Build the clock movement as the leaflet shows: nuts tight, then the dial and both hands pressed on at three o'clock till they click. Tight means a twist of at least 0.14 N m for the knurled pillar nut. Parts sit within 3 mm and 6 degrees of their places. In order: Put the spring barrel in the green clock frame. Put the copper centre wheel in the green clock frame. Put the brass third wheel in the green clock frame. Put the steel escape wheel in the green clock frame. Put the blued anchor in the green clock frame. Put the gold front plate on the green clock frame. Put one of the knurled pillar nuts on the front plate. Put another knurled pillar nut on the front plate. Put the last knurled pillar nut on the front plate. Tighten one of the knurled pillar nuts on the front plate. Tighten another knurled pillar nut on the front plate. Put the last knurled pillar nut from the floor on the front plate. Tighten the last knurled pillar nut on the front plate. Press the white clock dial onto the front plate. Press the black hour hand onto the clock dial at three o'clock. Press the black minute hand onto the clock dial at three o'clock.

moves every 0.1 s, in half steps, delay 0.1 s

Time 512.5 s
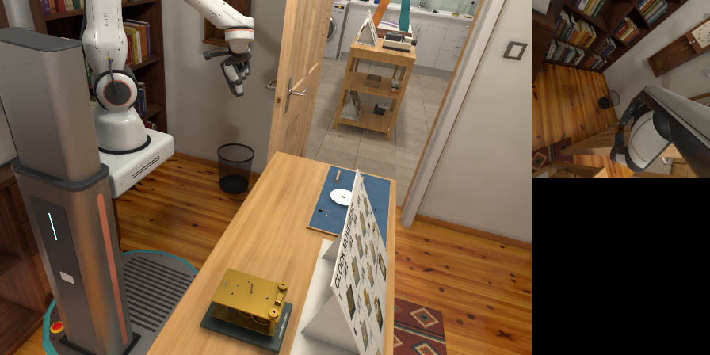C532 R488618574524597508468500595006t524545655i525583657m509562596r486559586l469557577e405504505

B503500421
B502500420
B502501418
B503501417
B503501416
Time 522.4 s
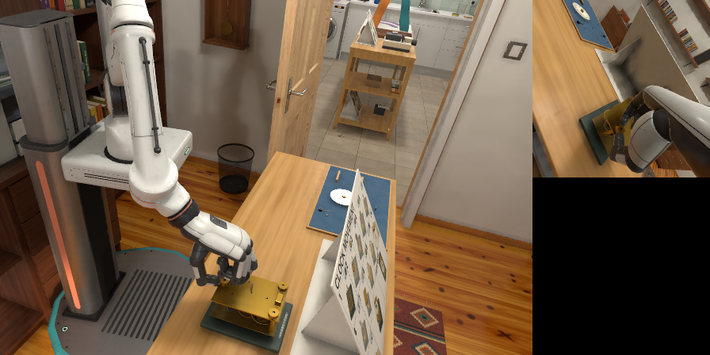C532 R495658389507597475599496514008t524544655i526585657m509563596r486559585l469557577e433515454

Ri499505500m500500503r500500503l500500502
Rt500500499m500499506r500498504
Rt500501500m500499507r500498506l500499502
Rt500501500i500501499l500500502
R498484501m500500503r500500503l501500502
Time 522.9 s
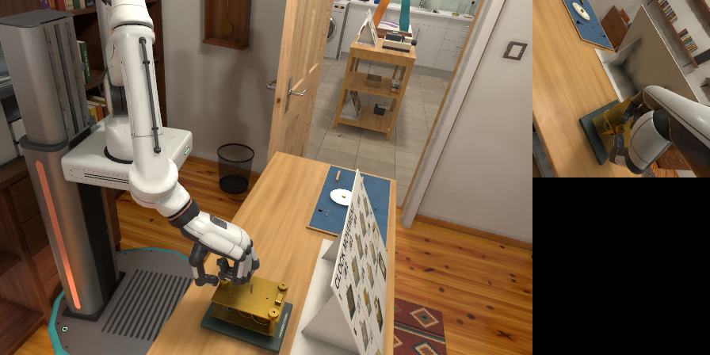C532 R494658389507597475599496514013t524542654i525591657m509562602r486558589l469557579e433515454

R498456501r500500503l501500502
R500436503m500500502l501500502
R500432503l500500502
R500448500l500500502
R500476500l500499502
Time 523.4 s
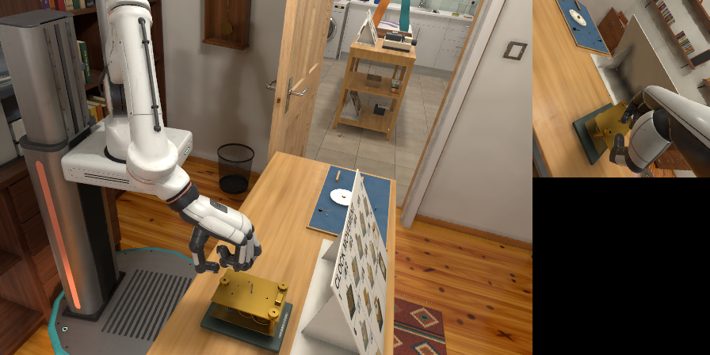C532 R494646389508596475599496514012t524543655i525591656m509561605r486557594l469557582e430511462

hold
Rl501499501
hold
Rt500499501i499501503m500501501
Rt500491510i499513514m499502513
Rt499470521i500533521m498520548
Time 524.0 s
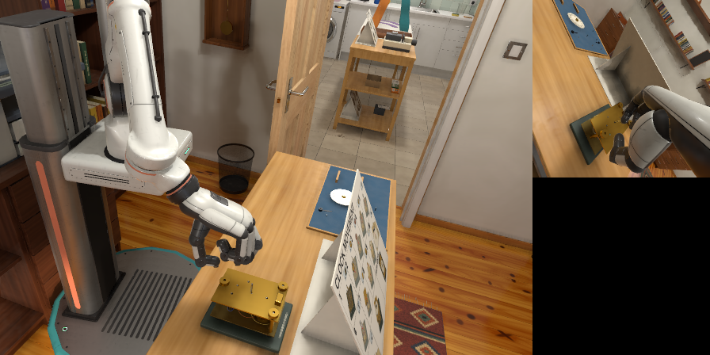C532 R494643389507597475599496514013t524542655i525592657m509561606r486557594l470556584e429510464

Rt501451520i505548517m498551567
Rt500457511i507537507m499580555
Rt498471499i507519500m501559526
Rt497488497i506509498m502535502
Rm502515499
